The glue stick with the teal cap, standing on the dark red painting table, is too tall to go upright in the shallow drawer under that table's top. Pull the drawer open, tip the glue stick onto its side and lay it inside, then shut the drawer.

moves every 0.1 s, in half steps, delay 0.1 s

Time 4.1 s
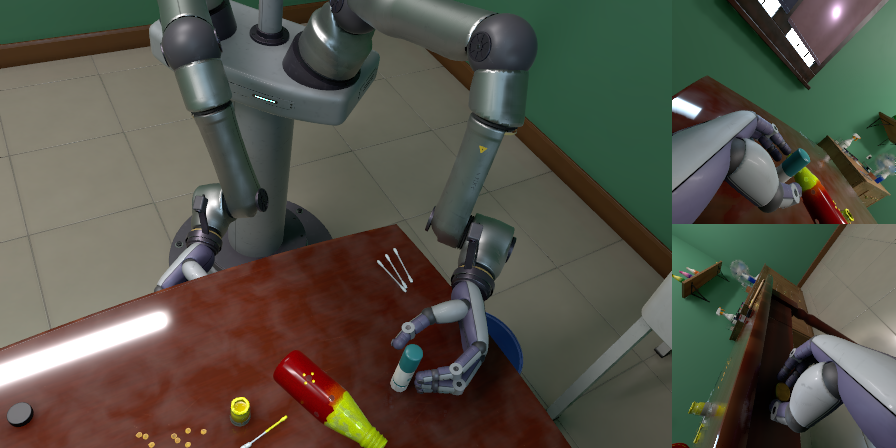C548 R470705371546500411417534456033t517528636i525578638m506578638r486580634 L550670341413517454454500589034t517473636i525424637m506421637r486419634

Rt500497500m500501500 Lt499505501i500496501m500499501
hold
Rt500501500i500498500m500499500r500499500 Lt500503501i500498501m500499501r500501500
Rt500505500i499494500m500495500r501494500 Lt500496500i500504500m500505500r500506500
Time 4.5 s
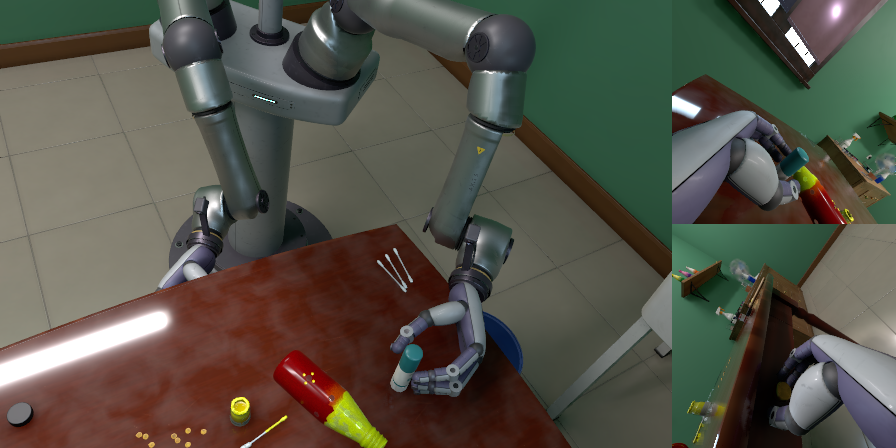C548 R470705371546500411417534456039t517523637i525579638m506580638r486580634 L549670341413517454454500589039t516476637i525421638m505420638r486419634

Rm500495500 Lt500495500
Rt500505500i499494500m500494500r501494500 Lt500495500i500505500m500506500r500506500
Rt500504500i499494500m500495500r501494500 Lt500496500i500505500m500505500r500506500
Rt500504500i499494500m500495500r501494500 Lt500496500i500505500m500505500r500506500
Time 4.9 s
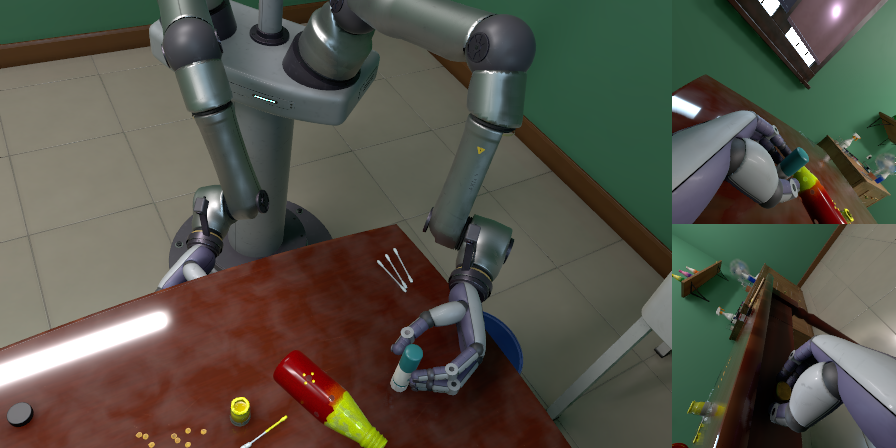C548 R470705371546500411417534456027t517529637i524572638m505573638r486573634 L549670341413517454454500589028t517471637i525426638m505427638r486426634

Rt500504500i499494500m500495500r501494500 Lt500496500i500505500m500506500r500506500
Rt500504500i500499499m500495500r501494500 Lt500496500i500505500m500506500r500506500
Rt500499500m500495500r501494500 Lt500501500i500505500m500500499r501506500
Rt500505499i499493498m500498499r500495500 Lt500493498i500503499m500502499r500502499
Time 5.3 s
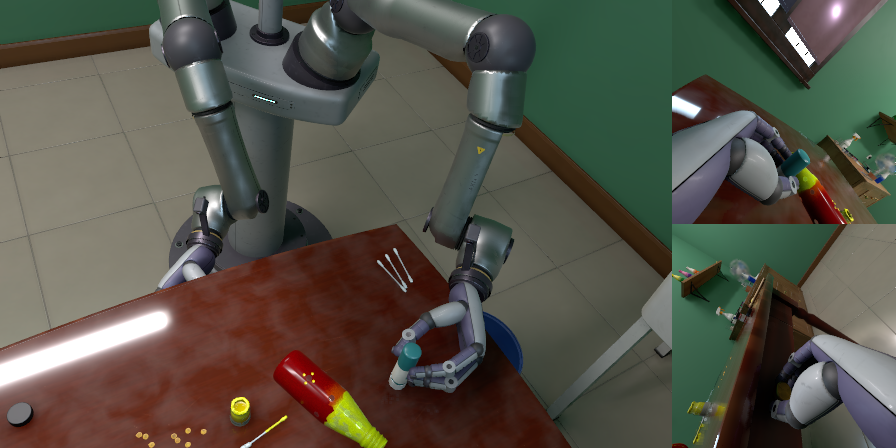C548 R470705371546500411417534456020t517532637i524569638m506568638r487565634 L549670341413517454454500589022t517469637i524431638m505432639r487433634

R500500500t501515496i499487497m500497498 Lt501482494i500507497m500504497r500503499
Rt502521494i499485496m500495497 Lt502472490i499511495m500508497r500504499
Rt502522493i499484495m500494497 Li499513495r500504499
R497502509t502523492i499483494m500493497 L497494502t502475492i499514495m500508497r500504498
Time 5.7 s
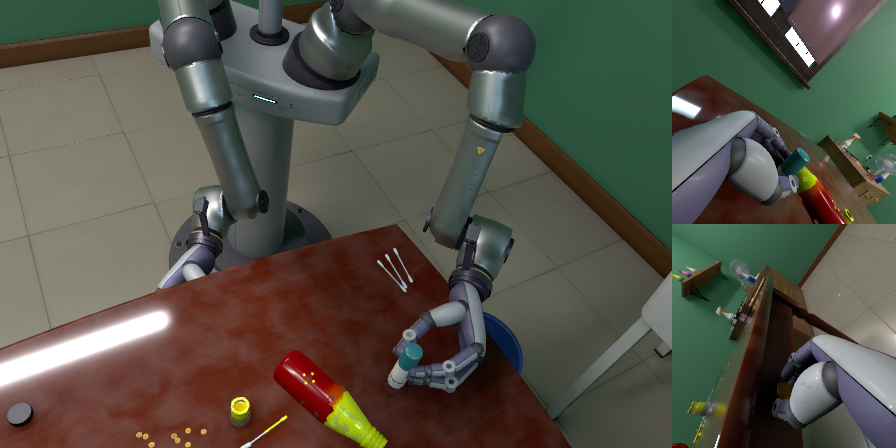C548 R470705370546500411417534456016t517534637i524567638m506567638r487561634 L549670341413517454454500589019t517467636i524431638m506432638r487434634

R490502521t502524491 L495484506t501476492r500505498
R478502539i499482494 L484472516501502502500
R471502556 L472464526503506501500r500503499
R464502571500498500500 L453464542505504497500
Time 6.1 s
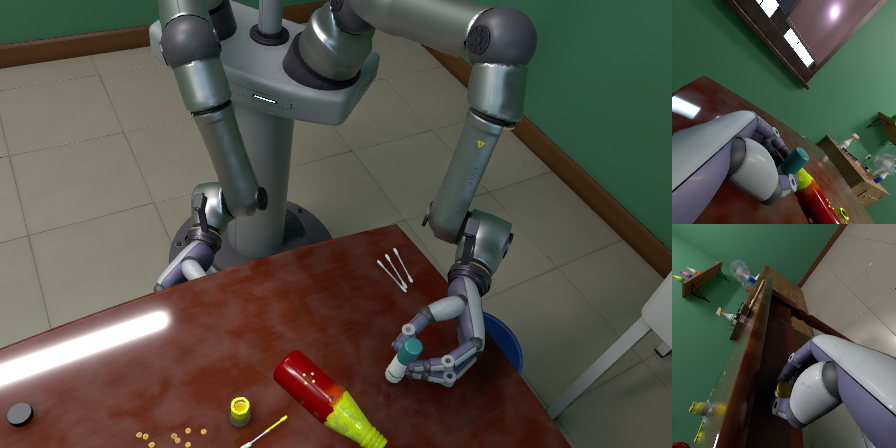C548 R467705375547500411417534456015t517535636i524567639m505567638r487561634 L547666344412517455455499589019t518467636i524431638m506432638r487435634

R458504580500496500500 L436468556506502491500
R452504589502492499500 L424474566506500481500
R450504593502488499500 L420480571505498472500
R446504595500486500500 L417484574503498462500
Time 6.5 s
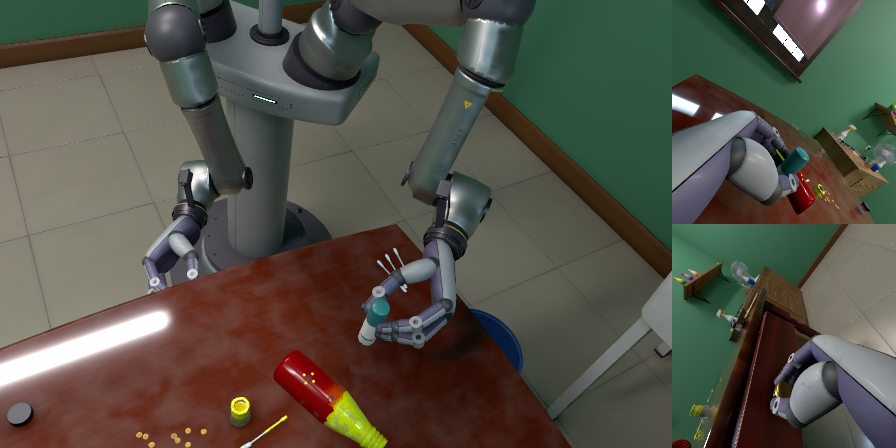C548 R459705391551500414419534453015t517535636i524567639m505567638r487561634 L533660356414528456455500589019t518467636i524431638m506432638r487435634

R446504595500486500500 L417488574503502454500
R448504591499486498500 L416492575502506450500
R450504590499486498500 L414496573500510447500
R454504582502488499500 L414502573500514447500
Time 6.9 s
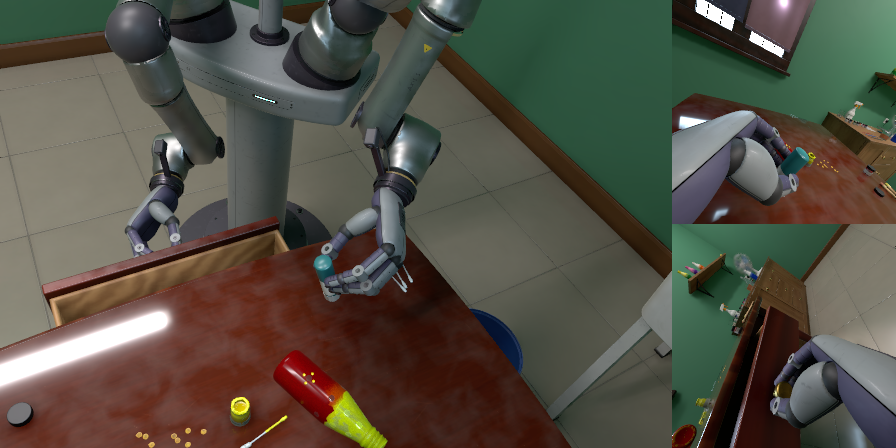C548 R449705410559499419424534444015t517534637i524565638m506565637r487561634 L515659372428556458458514590019t518467636i524431638m505432638r487435634

R461504570502492499500 L417506569501516448500
R469504558500494500500 L417510569503518447500
R478504542 L419514565503520447500
R485504527 L420518564503522447500
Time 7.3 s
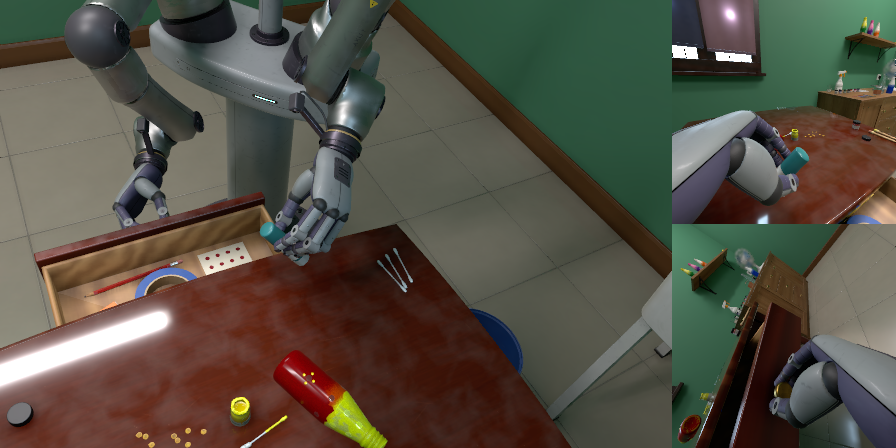C548 R443705422563500422427534441015t517533637i524565638m505565637r487561634 L498661387451580465476526594019t518467636i524431638m506432638r487435634

L424522562505520448500
Ri499486494 L426526558507518449500
L431534555509516450500t499476492
L439540549515512451500
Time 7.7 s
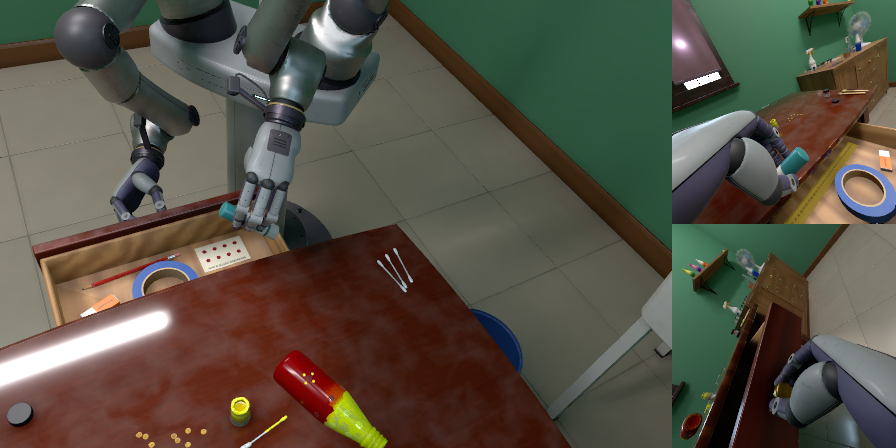C548 R442705424563499422427534441015t517534637i524565638m506565637r487561634 L482667400481595474500527596019t518467636i524431638m506432638r487435634

L448546541518506456500
L459546528521500464500
L474542518524494474500
L484536509522492483500
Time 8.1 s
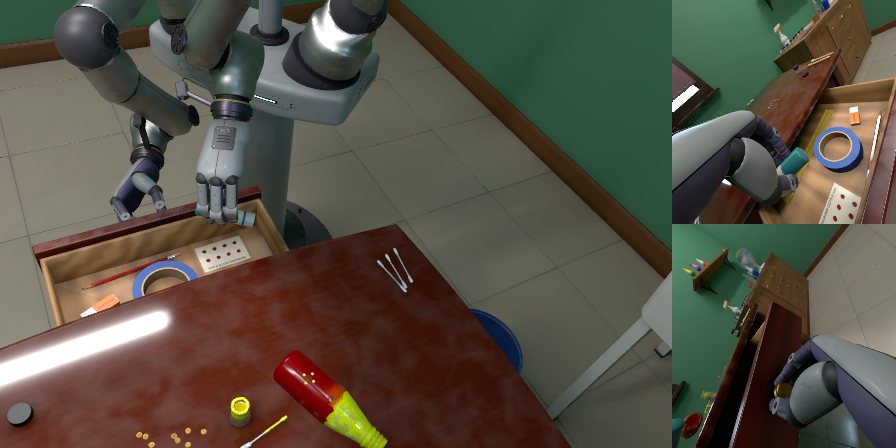C548 R442705424563499422427534440015t517534637i524565638m506565637r487561634 L473677408510599488508512599019t517467636i524431638m506432638r487435634

L492528503518494488500
L497518499512496492500
hold
L500500500501500502500
